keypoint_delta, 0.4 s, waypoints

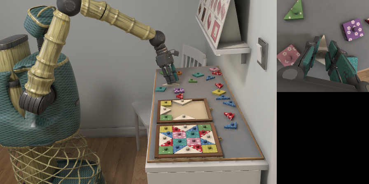R 132 585 1607, 28 94 -19, -57 0 -82, 24. Base. Camera 629, -3 37 93, 100 9 0

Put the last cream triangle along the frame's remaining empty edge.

R500495500487500481514500519
